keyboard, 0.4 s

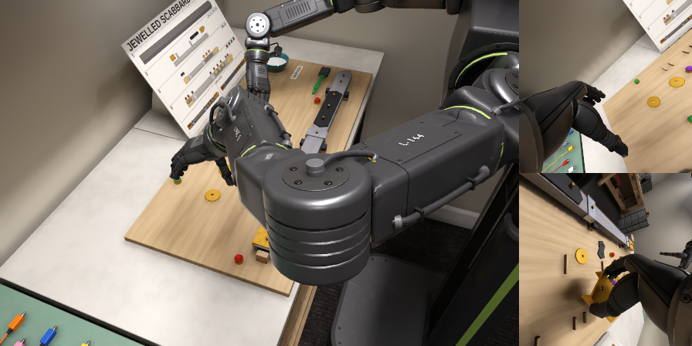R -37 669 901, -38 92 -14, 37 1 -93, 47, tips 12 8 104, 20 68 105, 5 68 105, -8 34 50, -18 33 45. L -118 561 547, 0 100 0, 93 0 -37, 81, tips 13 10 103, 18 -89 104, 3 -90 105, -11 -90 102, -24 -88 86. Base. Camera 744, -2 71 70, 100 3 0

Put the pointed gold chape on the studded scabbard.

R> d56 r4 w36 e28 x15 ring 0 0 -1 little 0 1 -1 L> d1
